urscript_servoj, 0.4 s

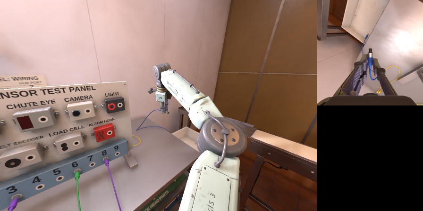R joints 64 118 -74 64 96 -98 138, 794 -297 1111, 31 -19 -93, -68 64 -36, 13. Torso joints 581. Base. Head -22 19. Camera 242 -36 1353, 87 -36 -33, -38 -92 0
servoj([1.1105, 2.0562, -1.2911, 1.1171, 1.6793, -1.7159, 2.4006])
rq_move(226)
set_torso([0.581])
set_base([0.000, 0.000, 0.0000])
set_head([-0.3914, 0.3379])

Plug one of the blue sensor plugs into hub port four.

servoj([1.1556, 2.0323, -0.9978, 1.2192, 1.4337, -1.6514, 2.0776])
rq_move(254)
set_base([0.000, 0.000, -0.0001])
